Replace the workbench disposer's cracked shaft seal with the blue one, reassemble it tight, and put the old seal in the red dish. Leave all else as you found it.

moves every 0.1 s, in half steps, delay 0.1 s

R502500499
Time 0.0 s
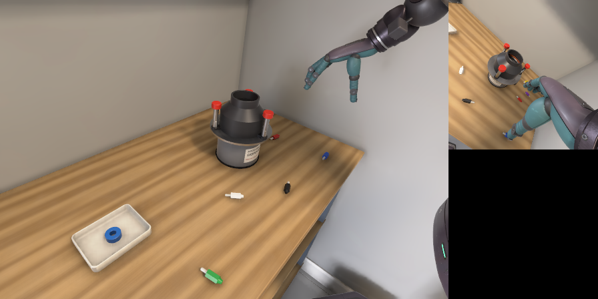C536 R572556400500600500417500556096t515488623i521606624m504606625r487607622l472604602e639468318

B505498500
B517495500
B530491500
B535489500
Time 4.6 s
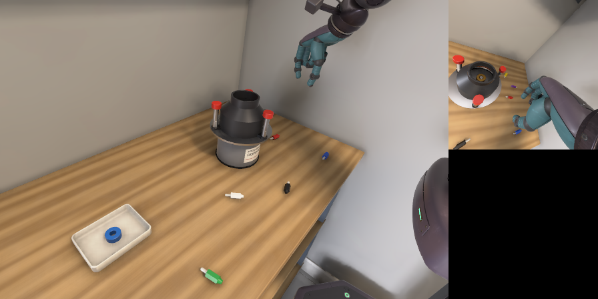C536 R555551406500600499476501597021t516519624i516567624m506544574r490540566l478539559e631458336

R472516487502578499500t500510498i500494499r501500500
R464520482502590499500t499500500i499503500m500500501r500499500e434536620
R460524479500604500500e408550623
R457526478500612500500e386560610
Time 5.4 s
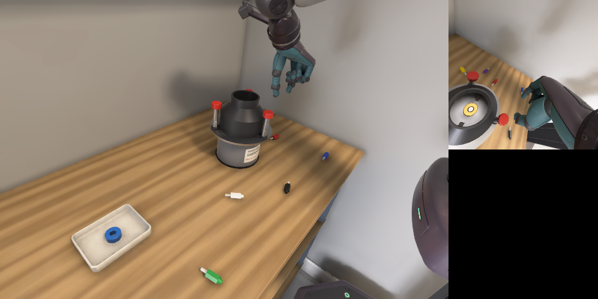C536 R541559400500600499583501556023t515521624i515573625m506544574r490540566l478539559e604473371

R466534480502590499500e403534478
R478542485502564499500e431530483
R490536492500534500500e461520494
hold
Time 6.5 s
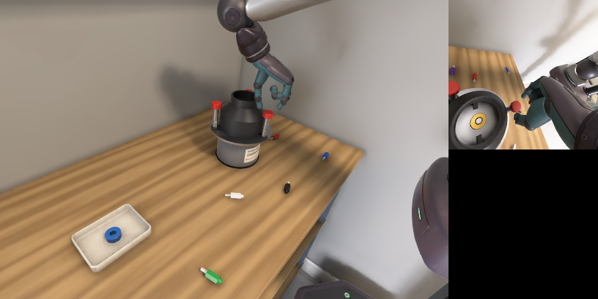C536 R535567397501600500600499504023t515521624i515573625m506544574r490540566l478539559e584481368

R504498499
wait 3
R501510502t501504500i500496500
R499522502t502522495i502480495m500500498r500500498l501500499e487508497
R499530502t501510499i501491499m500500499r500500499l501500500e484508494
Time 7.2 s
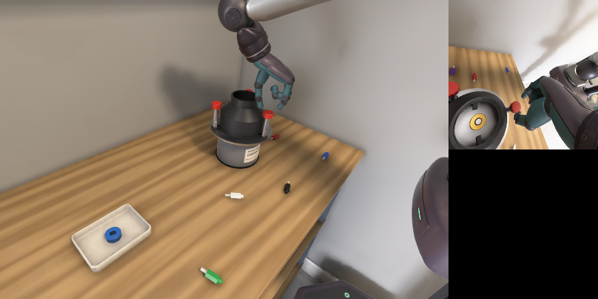C536 R535567397501600500600499504022t515521624i515572625m506544574r490540566l478539559e584481369

R500528500t500496501i500504501m500500501r500500501e485506491
R502520499i498513503m500500501r500500501l500500501e490504494
Ri498515504
Ri498517504
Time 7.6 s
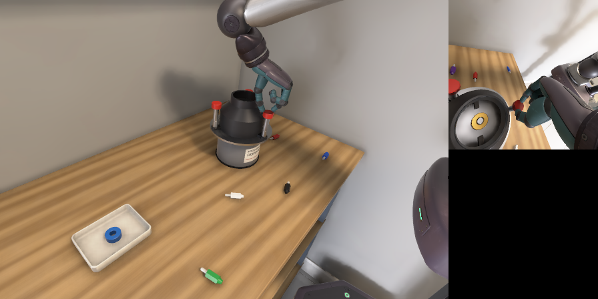C536 R535570397501600501600499504011t515526624i517560622m506544574r490540566l479539559e582482367

Ri498519504
Ri498521504
Rt500507500i499498501
Rt500511500i500487500
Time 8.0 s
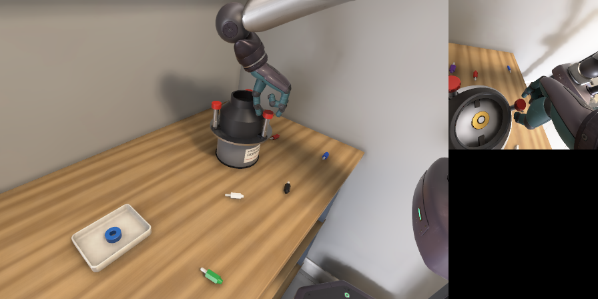C536 R535573397501600500600499504024t515522624i515578626m506544574r490540566l479539560e581483367

R504494501501498502500t500506500i501484499e497494490
Ri501489499e494496485
R504498501500496500500t500503499i501494499
R502498499500486500500t501511497i501489497m500500498r500500498l500500499
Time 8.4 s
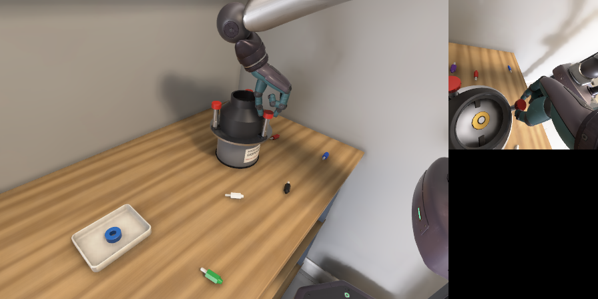C536 R535572397500600500600500504013t515527625i515567626m506544574r490540566l479539560e581482366

R502498499500472500500t501518495i502484495m500500497r500500497l501500497
R502498501501438502500t502520494i503482494m500500497
R502498501501404502500i503481494m500500497r500500497
R502498501500382500500m500500497r500500497l501500497
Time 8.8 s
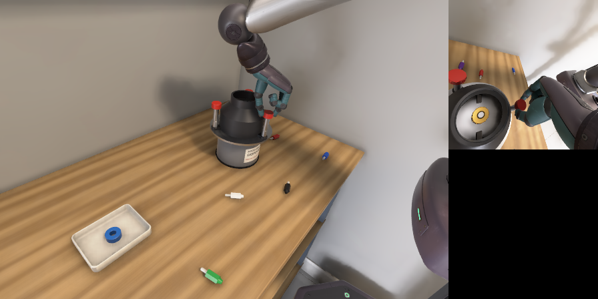C536 R535573397500600500598500521011t515529624i515565626m506544571r490540563l479539557e582480363

R502498501500374500500m500500497
R502496501500374500500t501518494i503482494m500500497r500500497e574448468
R502496501500372500500m500500497r500500497l500500498
R502498501500372500500
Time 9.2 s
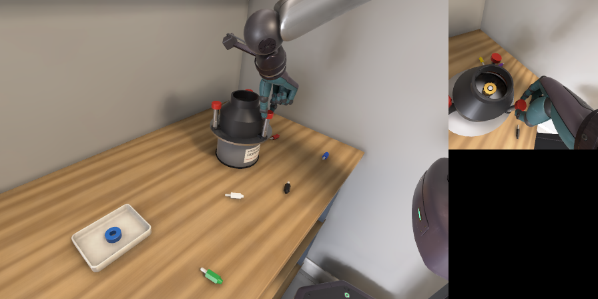C536 R535573397500600500556500583011t515528625i515565626m506544568r490540560l479539554e593471356

R502498499501372502500m500500497r500501497l500501498e589462475
R502496499501374502500
R504496499499378502500
R504498499498392501500i503483495m500501498r499501499l500501499
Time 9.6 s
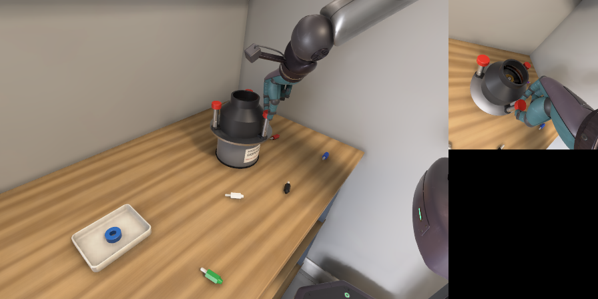C536 R535573397501600500481500598011t516528624i515564625m506544565r490541557l479540552e608463352

R504498499499408502500e557500520
R502498499501420502500
R502498501499426502500t500518495i503482494r500502499l500501499
R502500501499428502500e593548619
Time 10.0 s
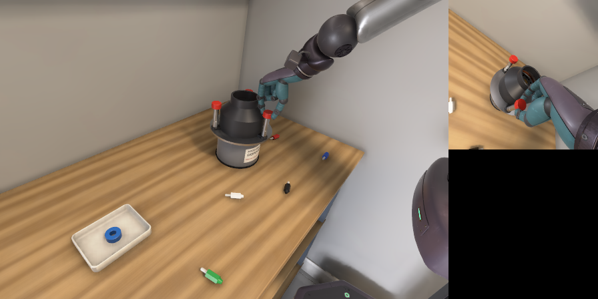C536 R535573397501600500427501568011t516529624i515565626m506545563r490541557l479541551e618462354

R502498501497426503500
R502496501499424502500e609600649
R501496502498416501500e597624644
R500496500498408501500
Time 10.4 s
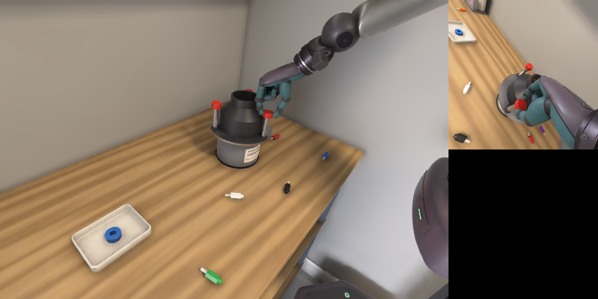C536 R535573397501600501404501529011t516529624i515565626m506545563r490543556l478542551e636473377

R500496500498398501500
R502496501498386501500
R502498499498378501500
R502498499498372501500
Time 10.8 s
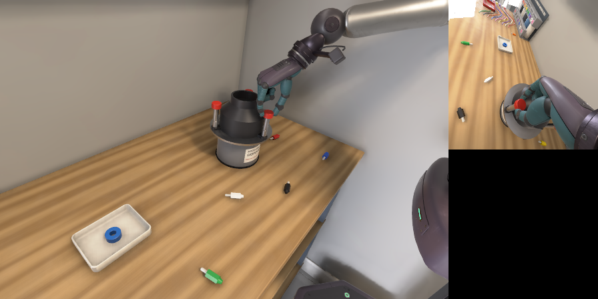C536 R535572397501600501405501469011t516529624i516565626m506545563r490543556l478542550e646501400

R504498501500498500500t501520494
hold
hold
hold
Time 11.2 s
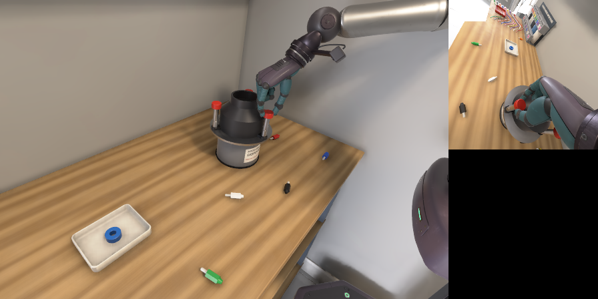C536 R535572397501600501406501466011t516529625i516565626m506545563r490543556l478542550e646502401

hold
R502498499500506500500t500511497i501490497
R504498499500516500500t500501500i500499500
R504498499502544499500t500498500i500502500
R503498497502574501500t500496500i500503500
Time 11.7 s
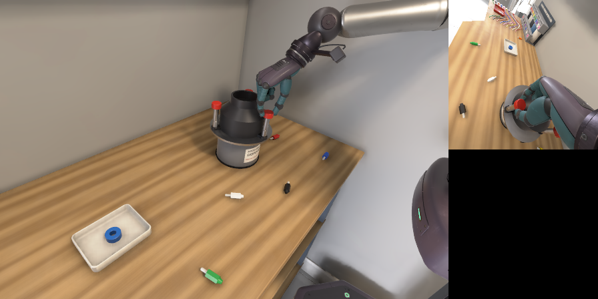C536 R535572397501600501405501469012t516528625i516566626m506545563r490543556l478542550e646501400

R501500498502590501500t500493500i500505500m500499502r500499502l500499501
R501500496501590502500i500505500m500499506r500498504l500499503
R501500498501586502500t499497500r500497505l501498506
R501498498501580502500i499501500m500500506r500499506l500499504e390404347
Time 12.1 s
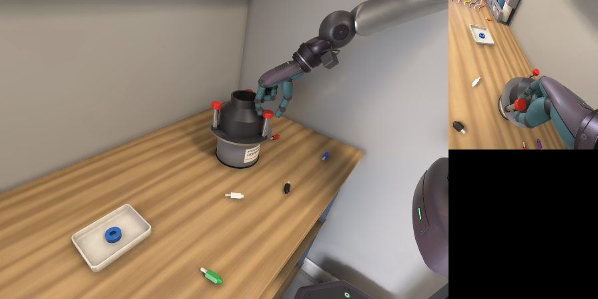C536 R535573397502600501402501517020t516523625i515571626m506544565r490542557l478541552e638477381

R502496499502572501500m500500506
R502494499502566501500r500500504l500500502
R502494501502564501500r500500502
R502496499501572502500m500500502r500500502e446490442
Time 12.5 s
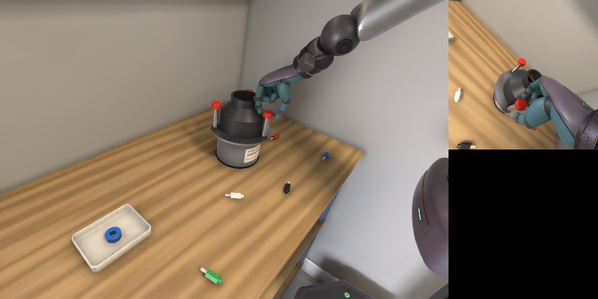C536 R535573397501600501419500559021t515522625i515573626m506544572r490541563l478540556e620463356

R502496501502584501500r500500502l500500502
R502498501502598501500
R502498501502608501500
R502500499502616501500l501500501
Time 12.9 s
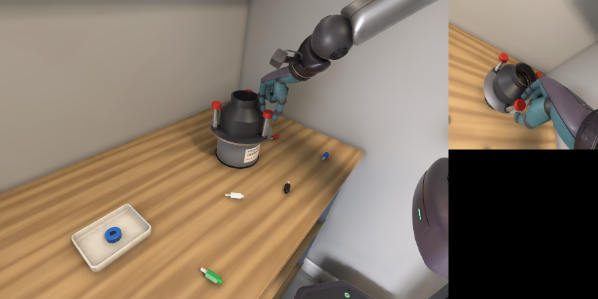C536 R535572397501600501457499590021t515522625i515573626m506544574r490540566l478540558e610462347

R502500499502622501500e421532529
R501502498500624500500l501499501
R503502497500622500500
R503504497500622500500
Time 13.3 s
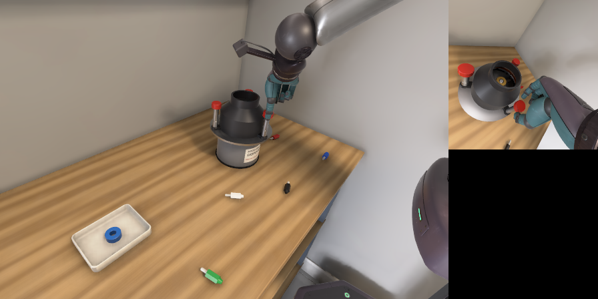C536 R535572397500600502519498598021t515522625i515573626m506544574r490540566l479540559e597466351

R503504497500622500500
R503502497498622501500e434556542
R504502499499622502500
R504502499499606502500
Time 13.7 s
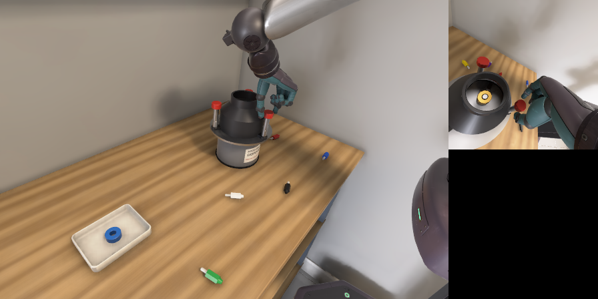C536 R535572397500600503587498550021t515522625i515573626m507544574r490540566l479539560e584475356

R502502499498568501500
R502500499
hold
hold
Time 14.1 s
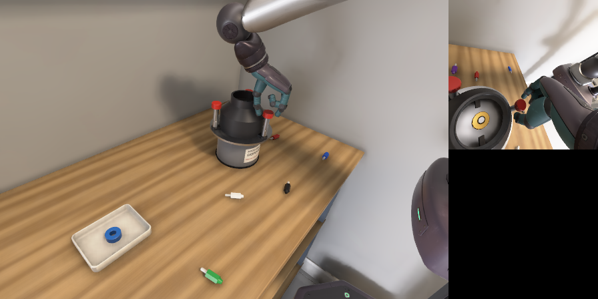C536 R535572397501600502600499504021t515522625i515573626m506544574r490540566l479539560e579481360

hold
R502500499500498500500t500511500i501488500
Rt500504499i501494499r500500499
R502500499500496500500t500510498i501488497m500500498r500500498l500500498
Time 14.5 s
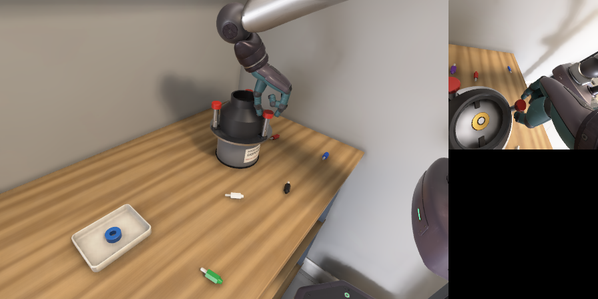C536 R535572397501600501600499504014t515526625i515567626m507544574r490540566l479539560e579481361

R502498501500494500500t500503499i500494499m499500500r500500499l500500499
R502498501500486500500t500510498i501488498m500500498r500500499l500500499
R502498499500472500500t501516496i502483495m500500497r500500497l500500498
R502498499500438500500t501518495i503480494l501500497e521476486
